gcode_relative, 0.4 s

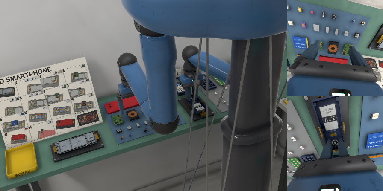R 393 -44 32, 0 0 -100, 0 100 0, 22. L 373 239 82, 0 0 -100, 0 100 0, 94. Base. Camera -842 538 1006, 79 -23 -57, -34 -94 -9

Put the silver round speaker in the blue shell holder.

T1 G91 G1 X-0.8 Y-0.7 Z15.0 A0.0 B0.0 C0.0 S23.5
